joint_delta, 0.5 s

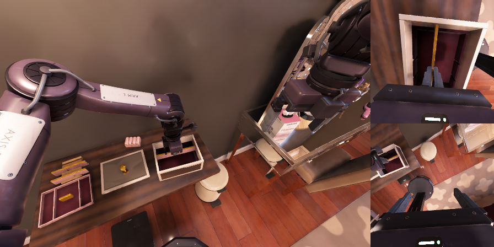R joints -11 132 39 123 -80 44 146, 403 -244 1254, 3 -2 -100, 1 -100 2, 110. L joints 100 10 -125 84 -58 12 -89, 520 59 931, -1 0 -100, -96 -28 1, 4. Torso joints 824. Base. Head 0 47. Camera 162 17 1534, 66 -1 -75, 0 -100 1

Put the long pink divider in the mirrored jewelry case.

R500500500500500500500500 L486496494489509492496496 B500500500
